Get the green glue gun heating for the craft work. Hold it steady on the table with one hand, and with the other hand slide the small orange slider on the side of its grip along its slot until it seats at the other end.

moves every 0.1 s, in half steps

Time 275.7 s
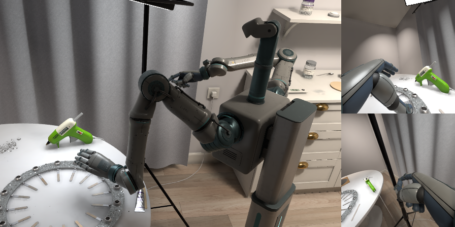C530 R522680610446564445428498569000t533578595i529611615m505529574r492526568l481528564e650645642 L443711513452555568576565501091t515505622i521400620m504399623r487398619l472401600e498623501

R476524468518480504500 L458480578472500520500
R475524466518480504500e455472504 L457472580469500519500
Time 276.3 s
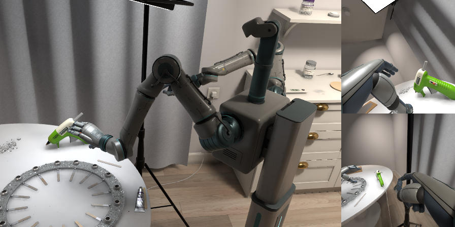C530 R513689599455573449415482549000t533578595i529611615m505529574r492526568l481528564e634639644 L429701538440565547562575475091t515505622i521400620m504399623r487398619l472401600e510616521

R465526462518482508500 L466452576466502509500
R462526464520482507500 L469454572465502508500
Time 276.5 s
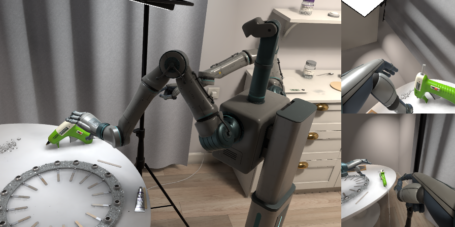C530 R509692595457576451412476541000t533578595i529611615m505529574r492526568l481528564e627639645 L425696546438568539559573465091t515505622i521400620m504399623r487398619l472401600e516613526

R457528464521484509500 L472458565464502506500
R453530464520486512500 L476462564463504504500
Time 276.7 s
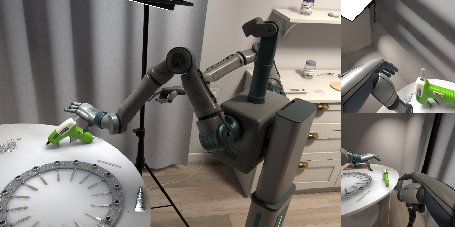C530 R505695591458578455410471533000t533578595i529611615m505529574r492526568l481528564e620641645 L421691553437572530557569455091t515505622i521400620m504399623r487398619l472401600e521612531

R450532466520486512500 L478466560464506501500
R446534468521488514500 L482474555465508499500
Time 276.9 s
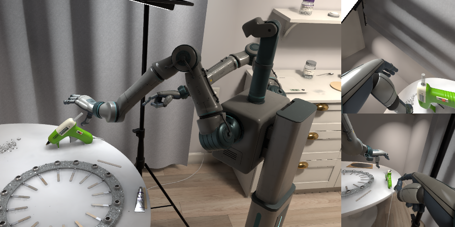C530 R499699587457580458410465526000t533578595i529611615m505529574r492526568l481528564e612644645 L419687560437575521556562445091t515505622i521400620m504399623r487398619l472401600e525612534

R442534473521490514500 L486482549465508499500
R436536476523492513500e429544491 L488484545465508499500
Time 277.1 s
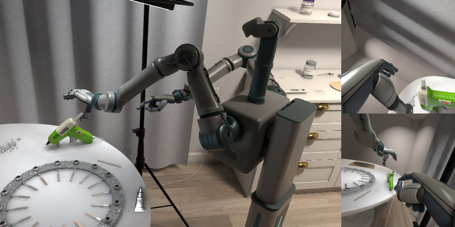C530 R493703584454581463411458519000t533578595i529611615m505529574r492526568l481528564e604647645 L417685565438578513554554436091t515505622i521400620m504399623r487398619l472401600e527611535

R434536479524494514500e432546487 L493490541466510496500
R434536484522494515500 L496498534466512496500
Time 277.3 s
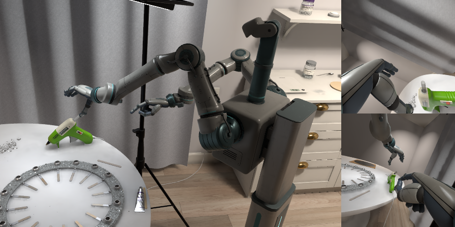C530 R486707582451582469413453512000t533578595i529611615m505529574r492526568l481528564e596652643 L416684569440580505553544427091t515505622i521400620m504399623r487398619l472401600e528611535

R433536486522496515500 L498504530467512498500
R431538490524498514500 L499508528468514495500
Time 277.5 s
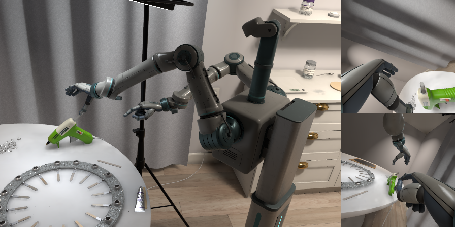C530 R478711580448581475415447506000t533578595i529611615m505529574r492526568l481528564e589656641 L416684572441580497550534420091t515505622i521400620m504399623r487398619l472401600e526611533

R432538496524500514500 L501512522468514495500
R433536498526502513500 L500516516469516497500
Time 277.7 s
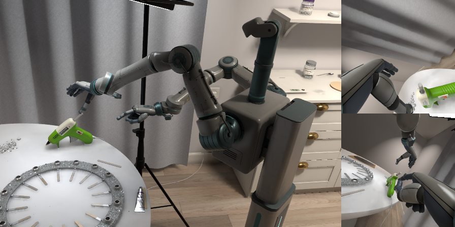C530 R470715580444580482418443501000t533578595i529611615m505529574r492526568l481528564e583660637 L416686575442581490546522414091t515505622i521400620m504399623r487398619l472401600e521610527

R438534500526502513500 L501518515469518497500
R445530500526500511500 L501516511470518498500
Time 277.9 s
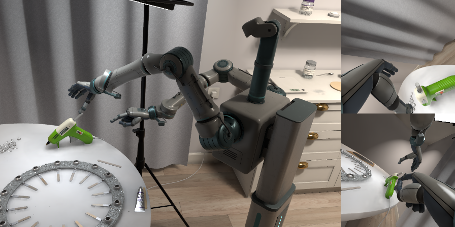C530 R463718580440579490421439495000t533578595i529611615m505529574r492526568l481528564e577664633 L416688577442580484540511409091t515505622i521400620m504399623r487398619l472401600e513611516

R455524502525500509500 L500516504472516499500
R469516501520498507500 L502518504475514500500
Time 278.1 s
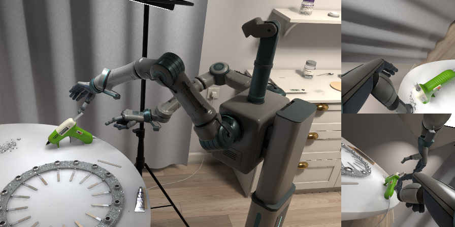C530 R458721580437578497423437489000t533578595i529611615m505529574r492526568l481528564e573665630 L416689577441578479535501406091t515505622i521400620m504399623r487398619l472401600e508614511

R480512502516498505500 L502516504480512502500
R488508500513498502500 L501510502488508502500
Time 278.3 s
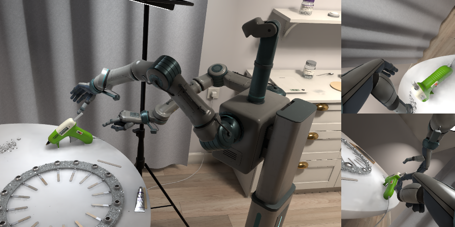C530 R456723580436577501424437484000t533578595i529611615m505529574r492526568l481528564e571666628 L416691577439576476530494405091t515505622i521400620m504399623r487398619l472401600e505616510

R495502498508498502500 L500506500492504502500
hold
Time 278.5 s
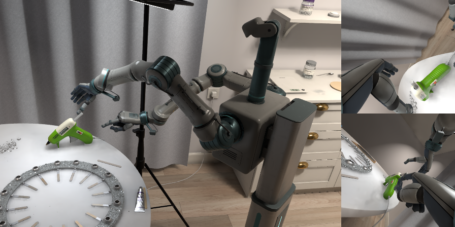C530 R455723580435576503425437481000t533578595i529611615m505529574r492526568l481528564e570666627 L416692577438574474529491405091t515505622i521400620m504399623r487398619l472401600e505617510

hold
R498502501 L502502499t500499500i500498499m500502500r500501500l500501500
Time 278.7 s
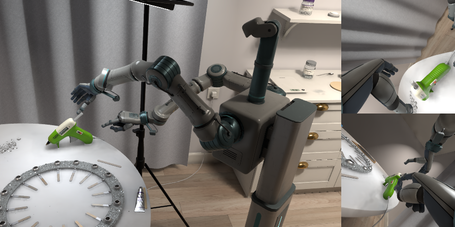C530 R455723580435576504425436481000t533578595i529611615m505529574r492526568l481528564e570666627 L416691577438574474529490405091t515505622i521400620m504399623r487398619l472401600e505617510

R488508495 L501516497t500488500i500507502m500513500r500512500l500509504
R477516487e484524484 L498532496500502500500l500507503e500502509
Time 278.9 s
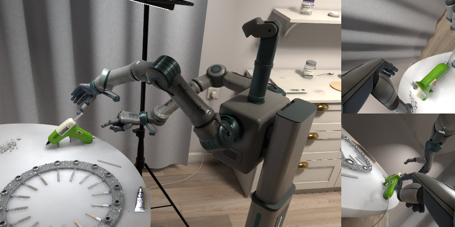C530 R454723580435576504425436481000t533578595i529611615m505529574r492526568l481528564e570667626 L416693577438574474529490405086t515503622i521400620m504403623r488402620l472403601e505617511

R464524483 L495546496t500488500m500512500r500511500l500504502e497510520
R454528482 L491552496t500497500i500510502m500505500r500504500l500505502
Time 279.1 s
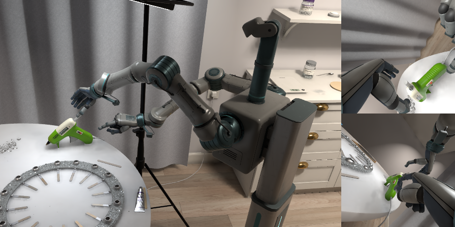C530 R450726578435576503425437481000t533578595i529611615m505529574r492526568l481528564e567671623 L416698576438574474528490404070t515494622i521406622m504412623r488410620l472408603e505618513

R450530484 L485550494t500499500i500504501m500503500r500504500
R452530487497500499500 L482546492i500505501l500505502
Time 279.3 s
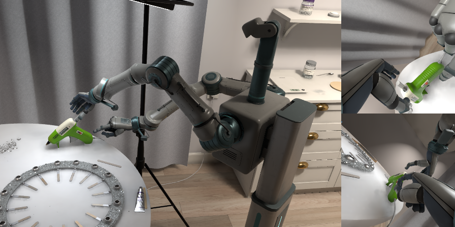C530 R444729576435576503425437481000t533578595i529611615m505529574r492526568l481528564e564674618 L414703576438574474528490404066t515493622i521411623m504414623r488412620l472411604e504620517

R458528491 L482540492t500498500i500504500l500501500
R462522493500500500500 L483534493t500497500r500501500l500501500
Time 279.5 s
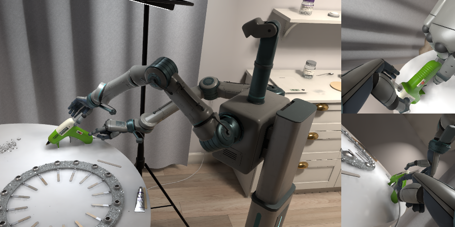C530 R440732575436576503424437482000t533578595i529611615m505529574r492526568l481528564e561678613 L412708575438574474528490404064t515492622i521413623m504414623r488414620l472413605e504622520

R470516496 L485524494t500493500i500503500m500503500
R478512498 L488514495t500499500i499500500m500501500l500499500
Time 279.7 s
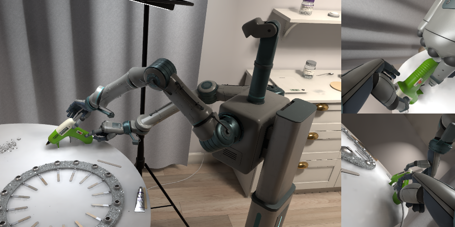C530 R436734575436576503424437482000t533578595i529611615m505529574r492526568l481528564e560681609 L410711574438574474528490404060t515490622i521416623m504415623r488414620l472413605e503623522

R488506500 L494504497i500499500l500501500
L499502498m500499500
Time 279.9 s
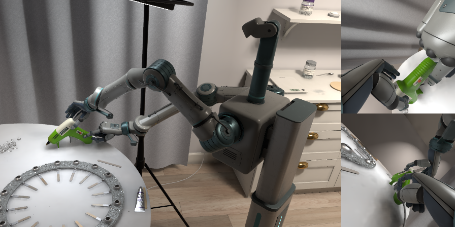C530 R435735575436576503424437482000t533578595i529611615m505529574r492526568l481528564e559683607 L409711574438574474528490404059t515489622i521415623m504416623r488414620l472412605e502624522

hold
L501500502l501502501
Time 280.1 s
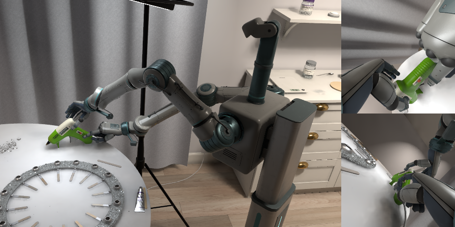C530 R435735574435576503425437482000t533578595i529611615m505529574r492526568l481528564e559683607 L410711574438574474528490404060t515490622i521415623m504415623r488414620l472414605e502624522

Lt500494500i500506500m500506500r500506500l500497500
R498500501 Lt500488500i500512500m500512500r500512500l500504501
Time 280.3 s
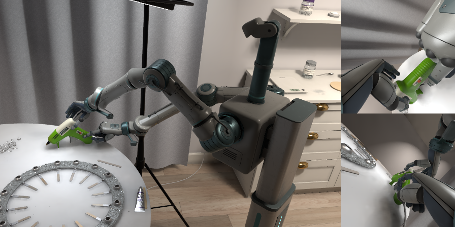C530 R435735575435576503425437482000t533578595i529611615m505529574r492526568l481528564e559683607 L410711574438574474528490404058t515489622i521416623m504416623r488415620l473414605e502624522

R499500503 Li500512500m500512500r500512500l500509502
R499500503 Lt500492500i500511500m500512500r500512500
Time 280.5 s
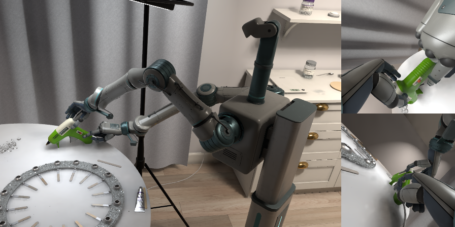C530 R435735575435576503425437482000t533578595i529611615m505529574r492526568l481528564e559683607 L410711574438574474528490404041t515481622i521425623m504426623r488424620l472418606e502624522

R497498504 Lt500508500i500513500m500512500r500513500l500507501
R497498504 Lt500508499l500511501
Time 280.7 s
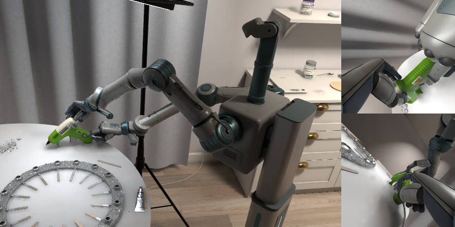C530 R434735575435576503425437482000t533578595i529611615m505529574r492526568l481528564e559683607 L410711574438574474528490404034t515480622i521431623m504432623r488432620l472423607e502624522

R497500504 Lt500497498i500504499m500501499r500505500l500512501
R497500504 Lt501480496i500507498m500501498r500502500l500510500
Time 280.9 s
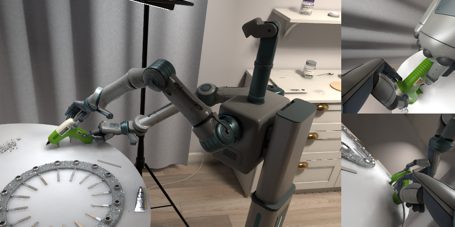C530 R434735576435576503425437482000t533578595i529611615m505529574r492526568l481528564e559683607 L410711574438574474528490404034t515485622i521436623m504436623r488437620l472431608e502624522

Lt502470492i499512496m500504497
R498500501 L500502500t502474492i499516495m500507498
